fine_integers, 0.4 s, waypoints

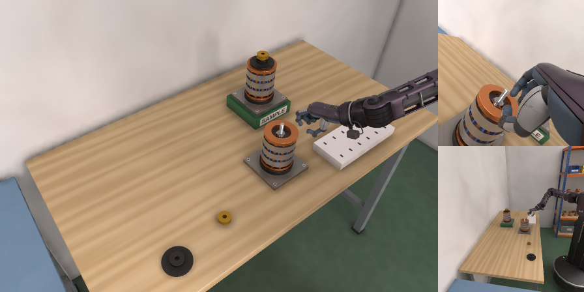R 412 -449 199, 44 -4 -90, 78 -47 41, 8, tips 14 25 91, 15 54 92, 5 36 61, -8 34 54, -18 34 47. Base. Camera 546 309 891, 9 -69 -72, -99 -13 0
41169,-44923,19853,24269,14408,5393,800,1426,2452,9072,1458,5410,9157,541,3613,6079,-792,3370,5362,-1833,3356,4723,0,0,0

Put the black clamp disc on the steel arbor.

40948,-44632,21071,25331,14826,3806,802,1416,2464,9070,1436,5424,9162,541,3648,6224,-791,3376,5515,-1776,3312,4899,12,-2,0
